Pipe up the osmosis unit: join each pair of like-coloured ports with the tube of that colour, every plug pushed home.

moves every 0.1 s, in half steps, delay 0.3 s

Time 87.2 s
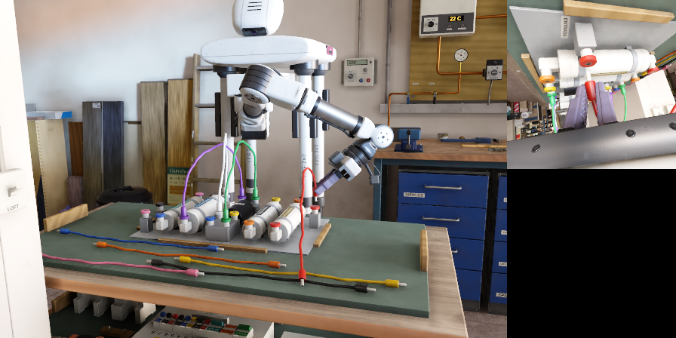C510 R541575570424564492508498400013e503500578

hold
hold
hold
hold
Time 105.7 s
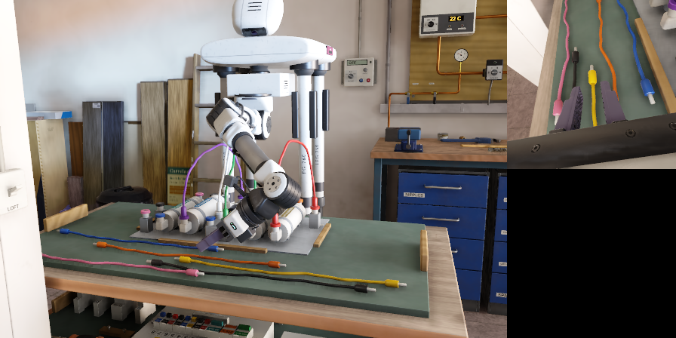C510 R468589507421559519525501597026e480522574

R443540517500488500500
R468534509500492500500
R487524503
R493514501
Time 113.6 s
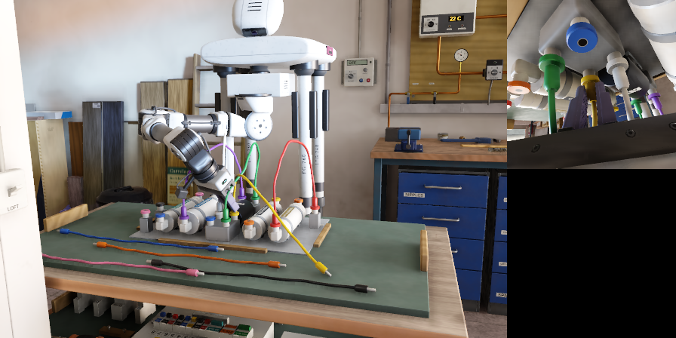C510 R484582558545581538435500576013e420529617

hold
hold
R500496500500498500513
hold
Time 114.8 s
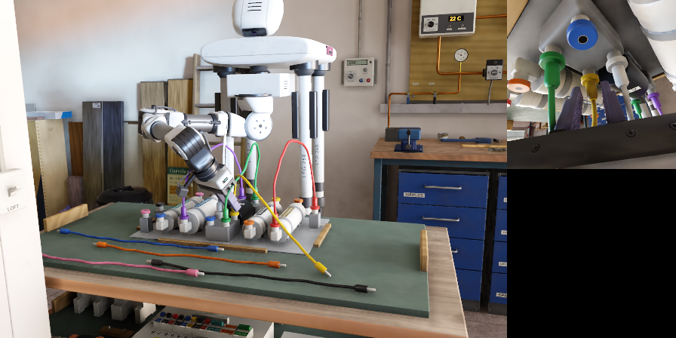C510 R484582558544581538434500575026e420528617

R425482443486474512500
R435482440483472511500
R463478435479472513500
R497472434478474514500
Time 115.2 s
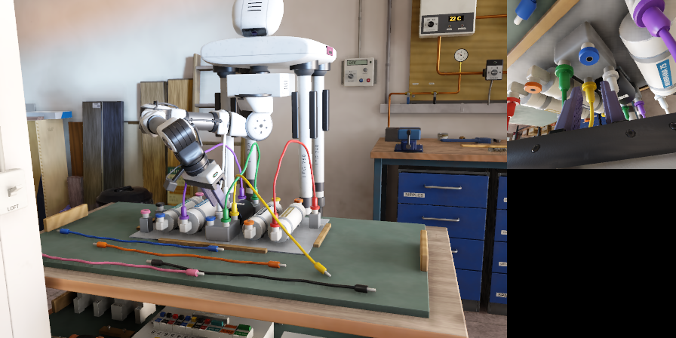C510 R473577550535586538426501567026e422524613

R528468434475474514500
R549468437475474511500
R561472442475474511500
R565478447475474508500
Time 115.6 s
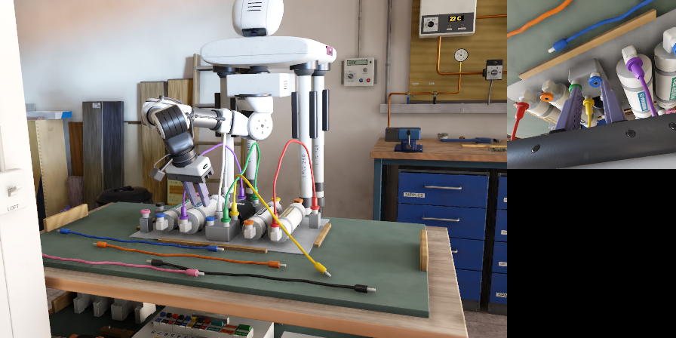C510 R465572537520593531414502551026e428520606

R563484451477474507500
R559490455477472504500
R556496458477470504500
R552502459479470503500
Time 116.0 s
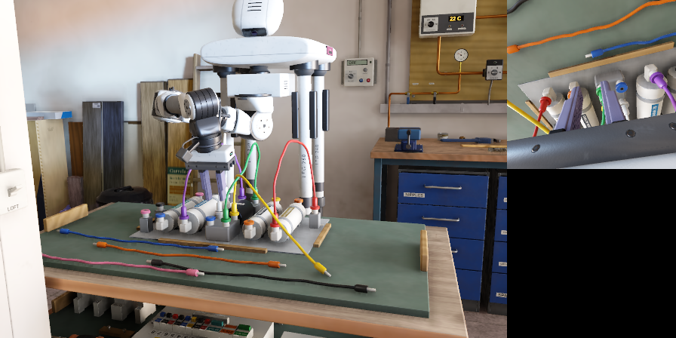C510 R477566524508598516405502532026e437514598

R550506463477470501500
R548508467479470500500
R547508468480470498500
R548510470479468497500
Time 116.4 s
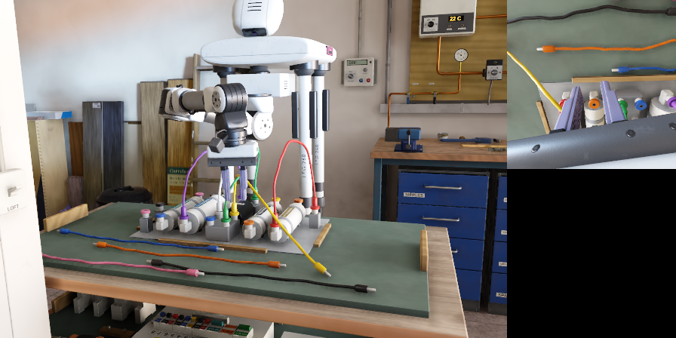C510 R489565515503600501401503511026e443513593

R549512474479468497500
R550512476479470497500
R553512479479470494500
R555512482479470494500
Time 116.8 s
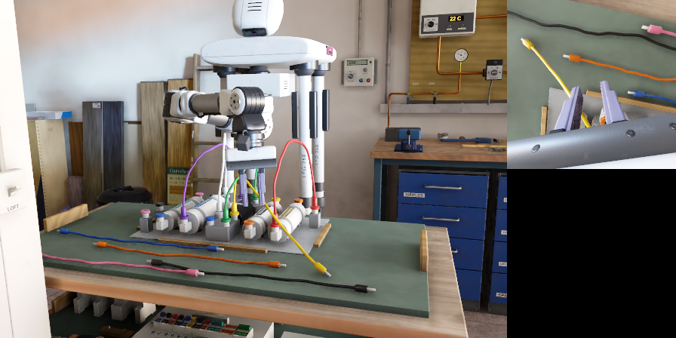C510 R499567508505599486401503487026e445515591

R555514485479470494500
R556514486478470493500
R553514489479470491500
R549514490481472490500
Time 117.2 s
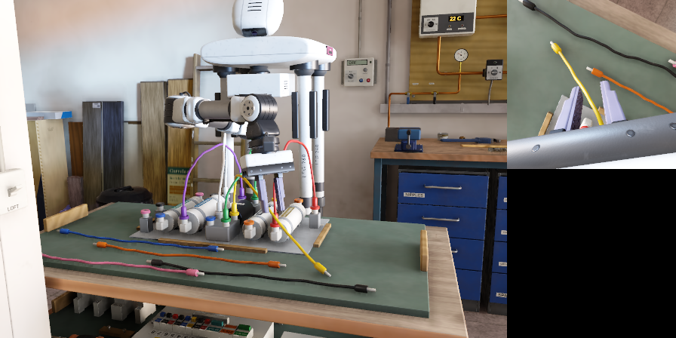C510 R510569503513596473407502465026e446519589

R542514488484476490500
R529514488488480492500
R518510490490486495500
R507506496495494497500
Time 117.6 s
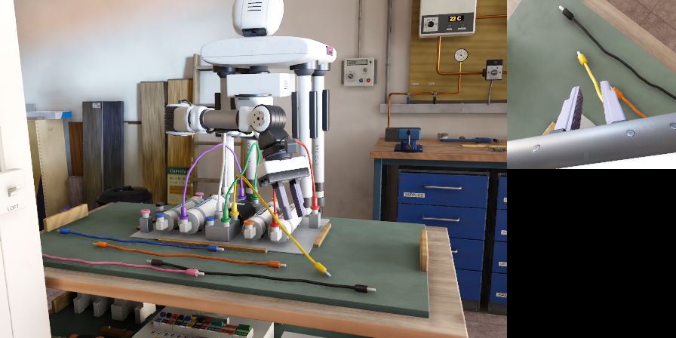C510 R522572500525590463417500445026e446525588

hold
hold
hold
R513532478498486504500
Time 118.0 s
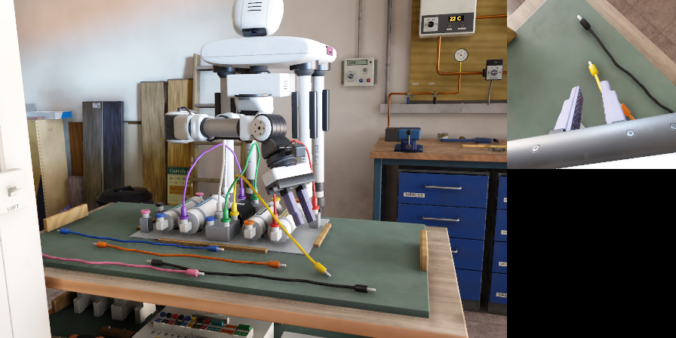C510 R527575498532586460423499436026e446529588

R526562460498472507500
R532582457497466508500
R525580465495468510500
R517562477495476507500
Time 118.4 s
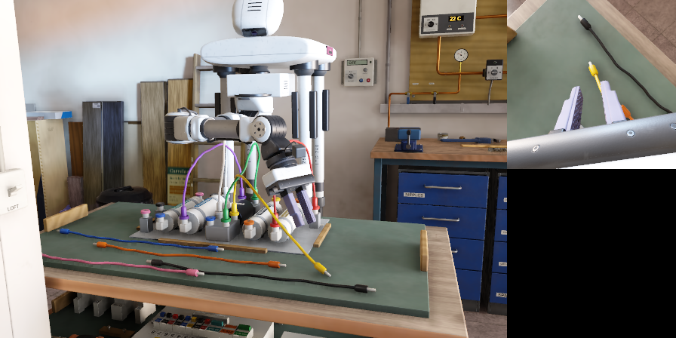C510 R527577497533586461426498433026e447531587

R511542488498488504500
R505524496498496501500
R503514497
R499506498500500500500
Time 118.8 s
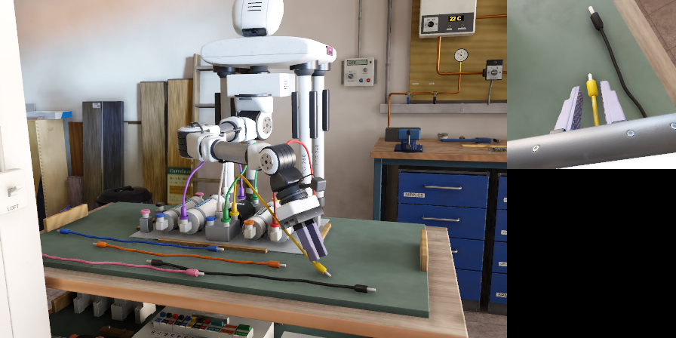C510 R533593489536587467443493418026e457540581

hold
hold
hold
R500498500500500500474
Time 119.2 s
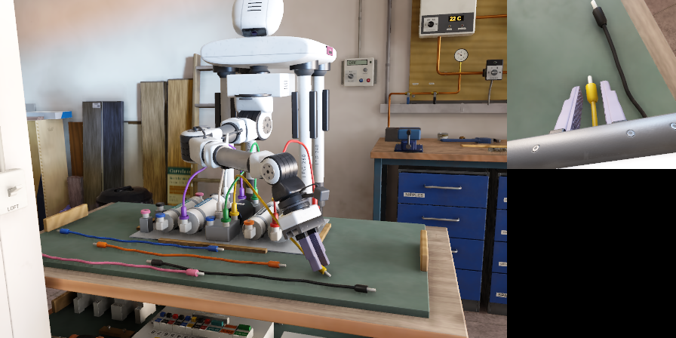C510 R534597489536587467444492417026e458542580

hold
hold
hold
hold
hold
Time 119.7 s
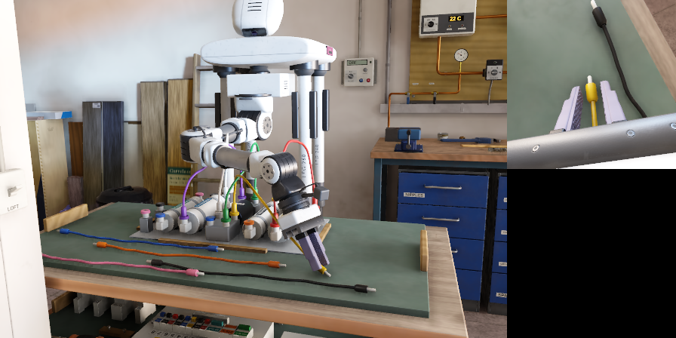C510 R534597489536587467444492417022e458542580

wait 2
R497474508504498505500
R491444518506494510500
R482420531506492513500
R474412543507492518500
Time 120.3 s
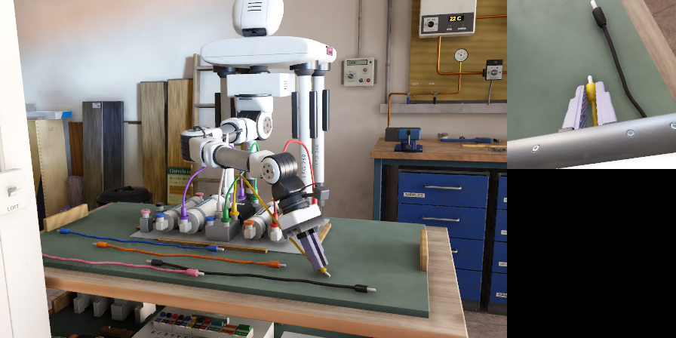C510 R533596489536588468444492417013e458542580

R469408550508490519500
R469408553508490519500
R466410555507490518500
R464410557507490518500
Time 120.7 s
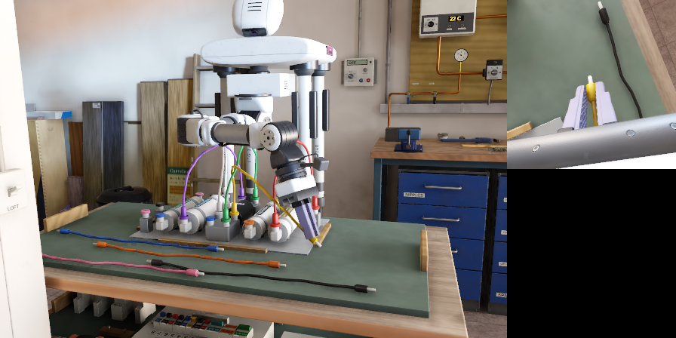C510 R529579496528592474450490414013e456531581

R463412561508492519500
R462414564507492520500
R461418568507490520500
R460422573507490520500
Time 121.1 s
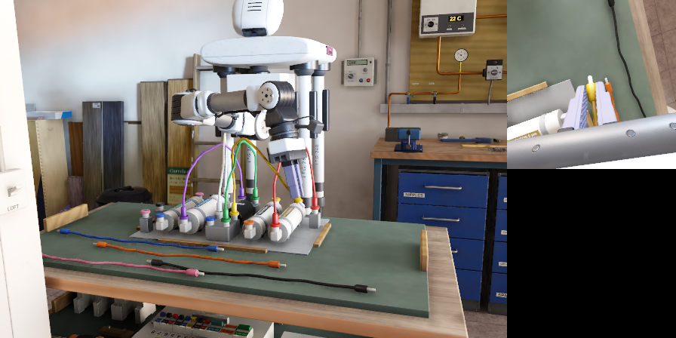C510 R522559508517596480458488410013e452516586

R461434581507488520500e479454537
R460448589510488521500
R465476598511486519500
R475504603511486519500
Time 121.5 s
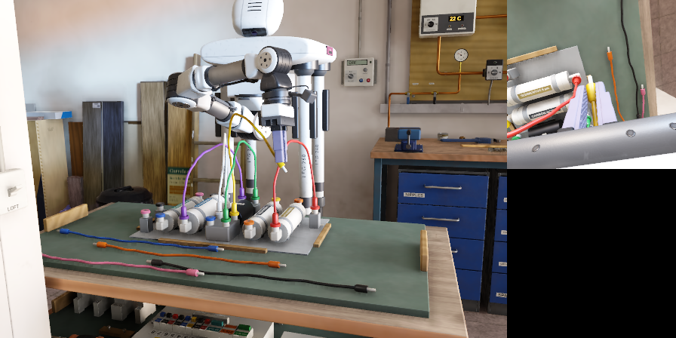C510 R514542523503599484466486407013e448503593

R493530603513484521500
R513544599513482521500
R525552594513484521500
R530556590511484522500
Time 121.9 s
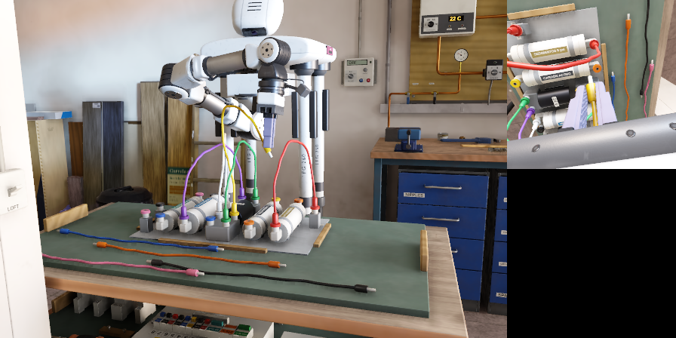C510 R507539544490599490478488403013e442496602

R528558589509486523500
R524562587508488525500e533498471
R516564586507490523500e530526458
R509566584507490523500e533532456
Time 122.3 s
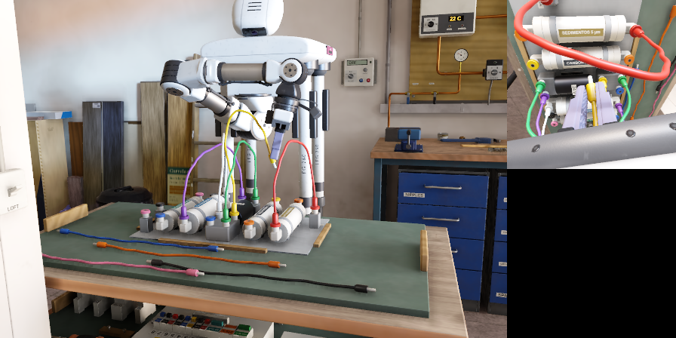C510 R513550564474597496492494401013e443494602

R502566580505490525500e544516460
R500562574504492523500
R499554561503492521500
R498542547501492517500
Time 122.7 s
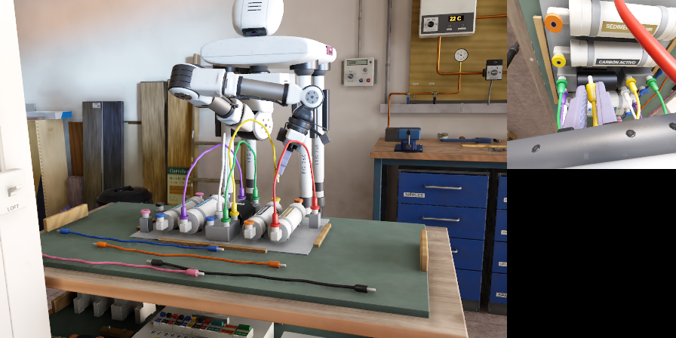C510 R516564583457590498500497400013e450497594

R498524525502496509500
hold
hold
R502498499500500500500
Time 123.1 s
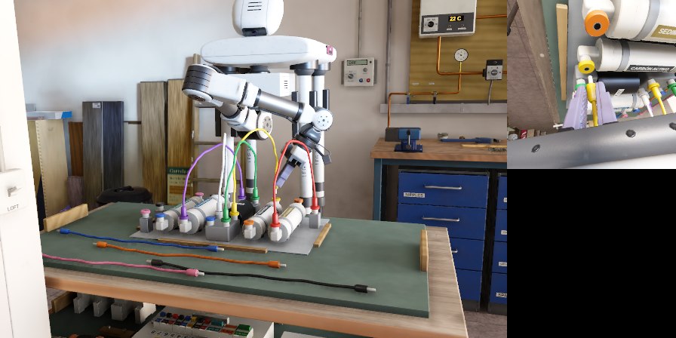C510 R515575595445583496507499400013e462498587

hold
R500502500
R499508498
R500514497
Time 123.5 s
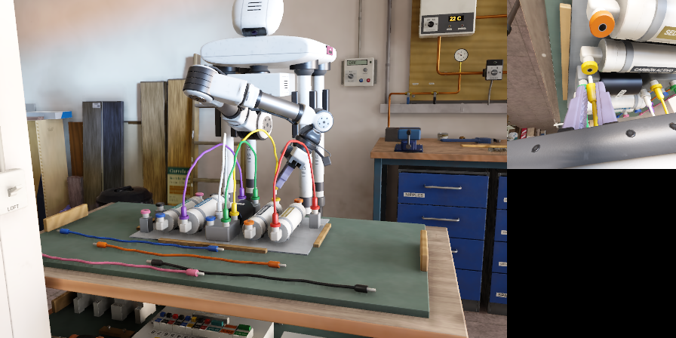C510 R516575595445583496506500400013e462499586

R500514497
R502512499
R500512500
R500514500
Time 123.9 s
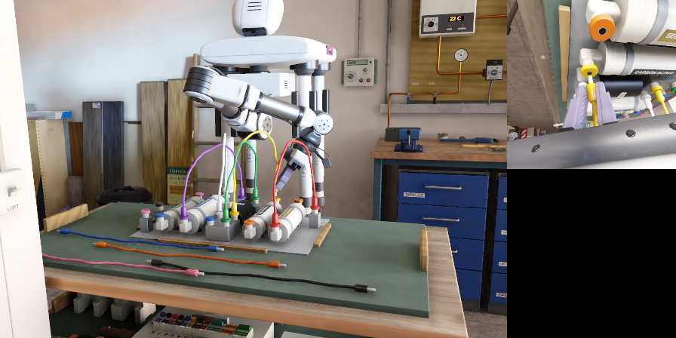C510 R515577594444583496506500400013e463499586

hold
hold
hold
R500512500
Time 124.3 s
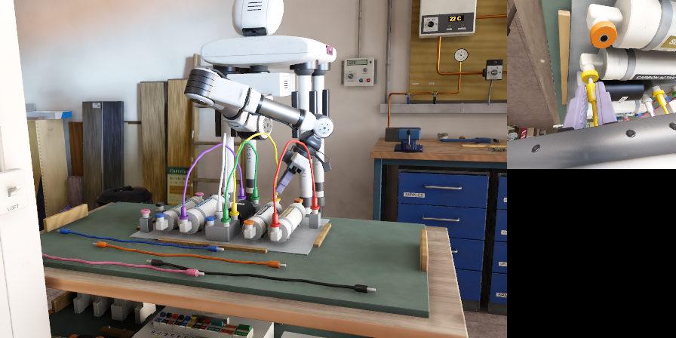C510 R516580594444583496506500400013e463501585

R500520500
R499522498
R499524498
hold
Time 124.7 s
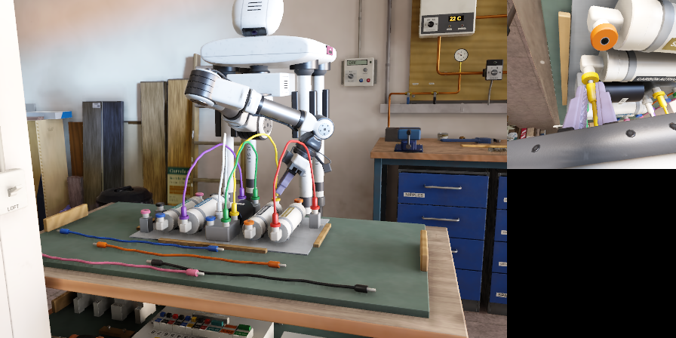C510 R516581594444583496506500400013e464501585

R500516500
hold
hold
R499506498
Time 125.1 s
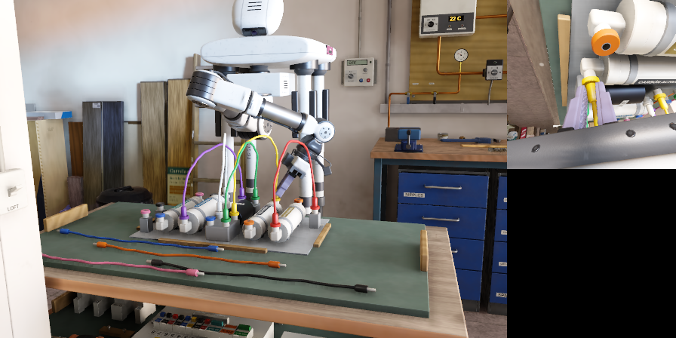C510 R516582594443582496506499400013e465502584

R499498498
R500496500
R500496500
hold
hold
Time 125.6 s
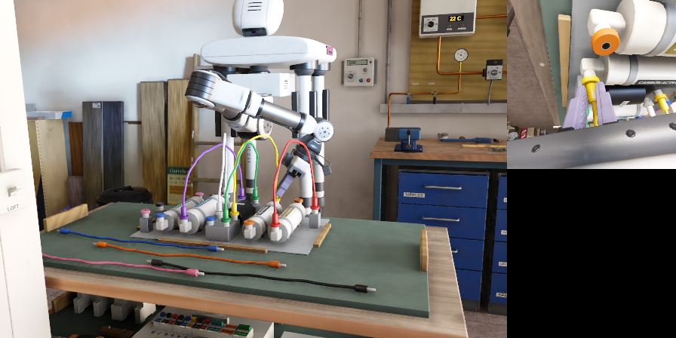C510 R515582594444583497506500400013e464502584

R500500500
hold
hold
hold
R500500500500500500513
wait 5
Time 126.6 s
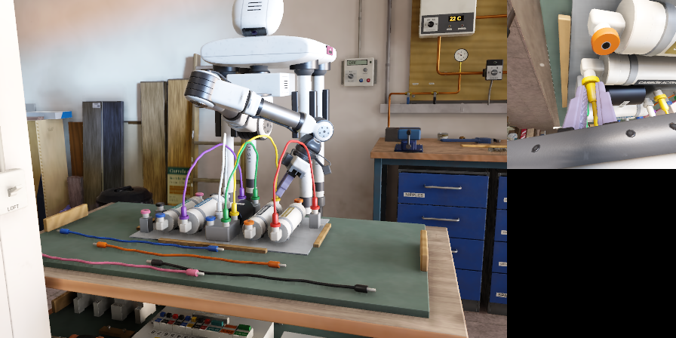C510 R515582594445583496506500400013e464502584

R510494499502500499500
R539482496502502493500
R567476490505504488500
R589480482510504487500
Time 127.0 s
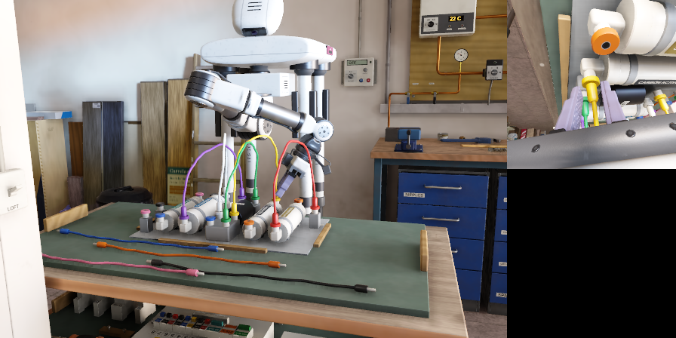C510 R515582594445583496506500400026e464502584

R599490471512504487500
R600496460512506487500
R592498448515508487500
R580500434517510486500
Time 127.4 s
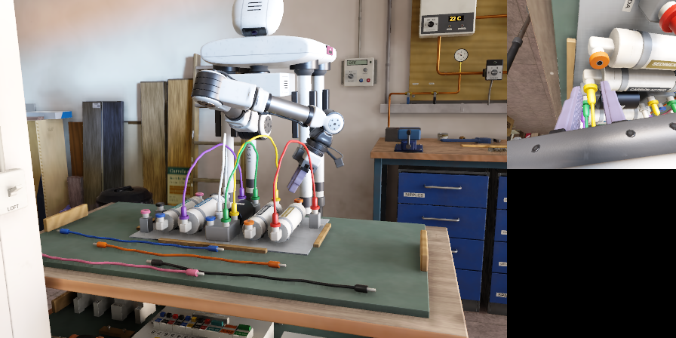C510 R528578592451587501504503400026e470503581

R563498420517512483500
R540496408514514480500
R516494402513516481500e492520497
R497492398510518481500e487498503
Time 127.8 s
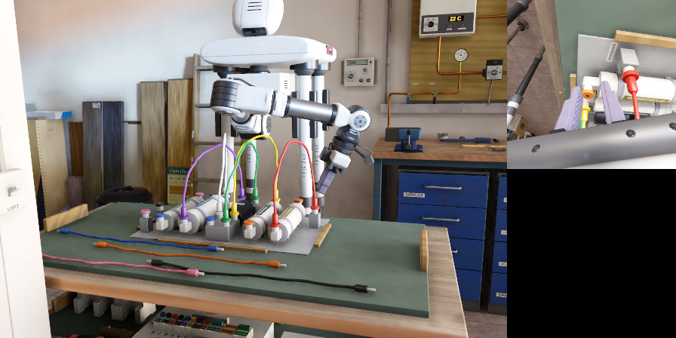C510 R548577582460591514499515401026e482509576

R484492398507518481500e478498505
R474492399503518479500
R467494399502518477500
R464494399497516479500
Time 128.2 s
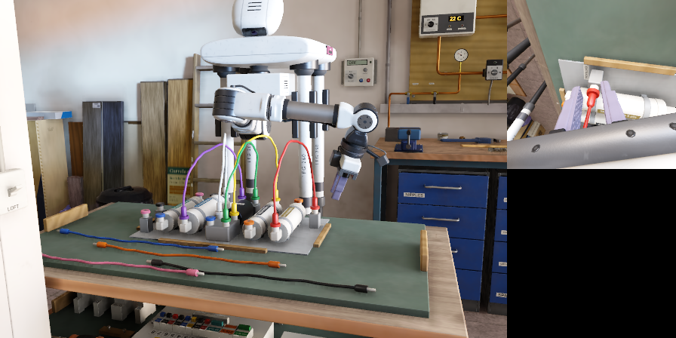C510 R553576561475593527491526404026e482513575

R462496403493514477500
R461500407489514475500
R454504413485514473500
R451508424481512472500
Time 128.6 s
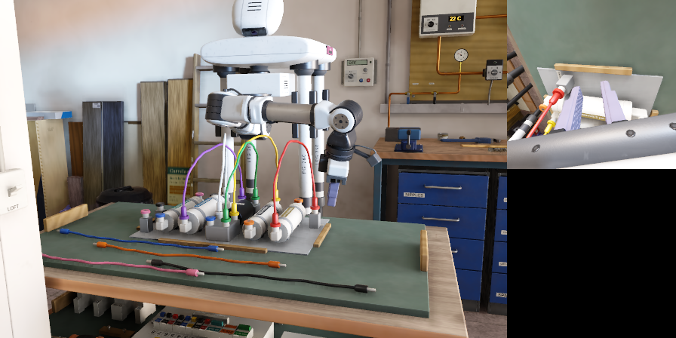C510 R547574539494595531483530406026e477517575

R450510438478510471500
R447514450478510471500
R445516460478512471500
R440518467481512472500
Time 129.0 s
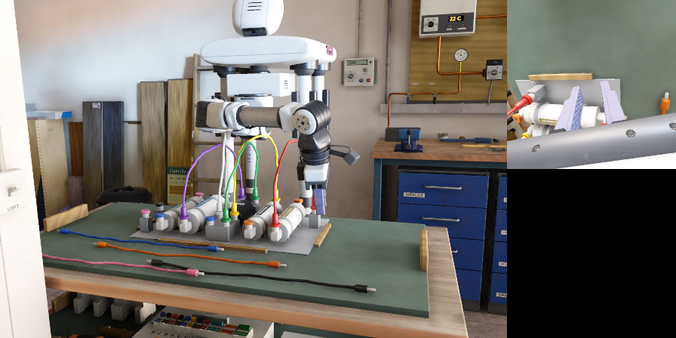C510 R537574521516596521479524405026e468521577

R438518474481512472500
R438522479480510470500
R438522482480510470500
R437524485480510470500
